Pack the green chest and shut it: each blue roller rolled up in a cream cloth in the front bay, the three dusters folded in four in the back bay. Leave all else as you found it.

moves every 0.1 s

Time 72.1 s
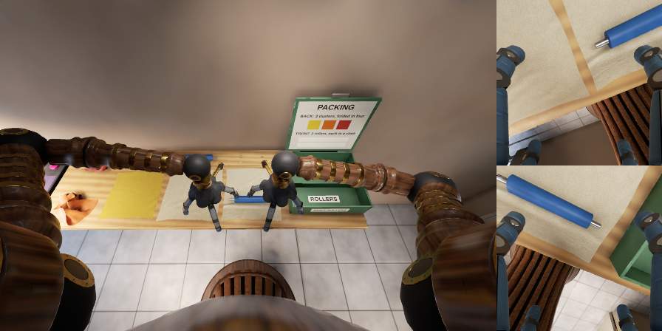C557 R528683326500600500594500465195t500390679i610500679m500609679r390500679e630620307 L463688327500600500594500533196t500610679i609500679m500390679r390500679e364588319 E500556

hold
R500500499500501500500t500503500i497500500m500498500r503500500 L500500499500495500500t500497500i497500500m500503500r503500500
R500500500500502500500t500504500m500497500 L500500499500491500500t500495501i493500502m500507502r507500502
R500499500500503500500t500505500i495500500m500495500r505500500 L501499499500490500500t500498500i499500500m500502500r502500500
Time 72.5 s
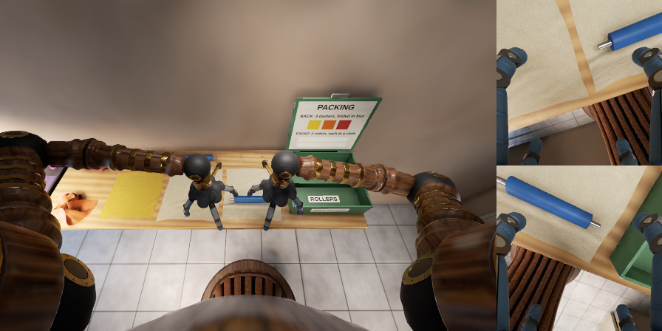C557 R528684326500600499593500463194t500393679i607500679m500607679r393500679e630620307 L463688327500600500591500541193t500607679i605500680m500395680r394500680e363589318 E500556

R500499499500503500500t500504500i495500500m500495500r505500500 L501499499500490500500t500496500i496500500m500504500r504500500
R500500499501503500500t500503500i495500500m500496500r505500500 L501500499500490500500i498500499m500502499r503500499
R500500499501503500500t500503500i495500500m500495500r505500500 L501500499501490500500t500496499i497500499m500503499r504500499
R500499499500503500500t500503500i496500500r504500500 L501499499501490500500t500497499i497500499m500503499r504500499
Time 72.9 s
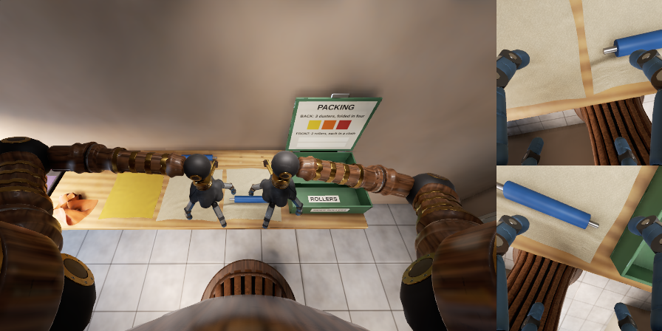C557 R528683326500600500591500459183t500398679i600500679m500600679r400500679e630621306 L463688327500600500584500555185t500602679i602500679m500398679r399500679e363593316 E500556

R500499499500503500500i496500500m500495500r504500500 L501499499500490500500t500497500i496500500m500504500r505500500
R500500500500503500500t500503500i496500500r504500500 L501500499500490500500t500497500i495500500m500505500r504500500
R500500500500502500500t500503500i496500500m500495500r504500500 L502500500500490500500t500496500i495500500m500505500r506500500
R501500499500502500500t500504500i496500500r504500500e499505497 L502499500500490500500i495500500m500505500
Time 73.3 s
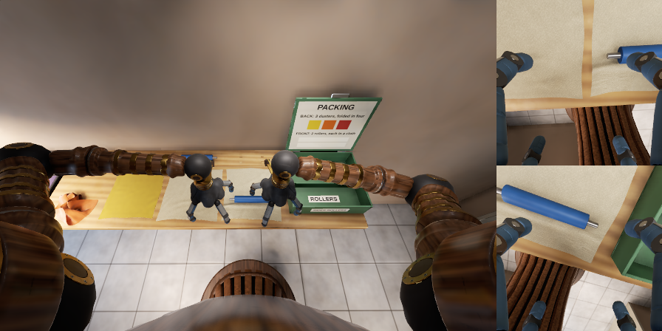C557 R528684327500600500589500455174t500402679i595500679m500595679r405500679e630622306 L464688328500600500574500567174t500598679i596500679m500404679r405500679e363596315 E500556

R501500499500503500500t500504500i496500500m500495500r504500500e499505497 L501499499500490500500t500497500i495500500m500505500r505500500
R500500500500503500500t500504499i496500500r504500500e500498502 L502500498500490500500t500497500i495500500m500505500r504500500
R500499500500503500500t500505499i496500500m500495500r504500500e501492506 L502500499500490500500t500494500i495500500m500505500r505500500
R500500500500503500500i496500500m500496500r504500500e501495504 L502500500500490501500t500496500i495500500m500505500
